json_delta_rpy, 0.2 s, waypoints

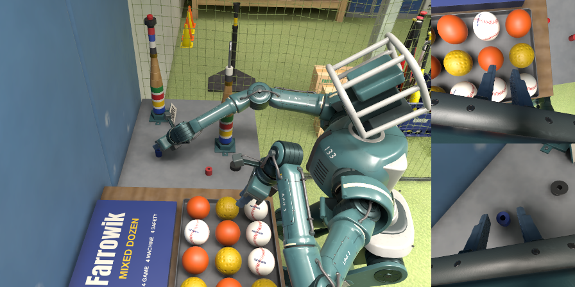R 727 -149 71, 61 -36 -71, -51 -86 1, 44. L 345 249 294, 42 -6 -91, -13 -99 0, 24. Base. Camera 305 870 1030, 14 -74 -66, -98 -21 2

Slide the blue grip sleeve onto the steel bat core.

{"right": {"position": {"x": 2.5, "y": -1.3, "z": -5.0}}, "base": {"forward": -0.2, "left": -0.1, "turn_left": 0.0}}
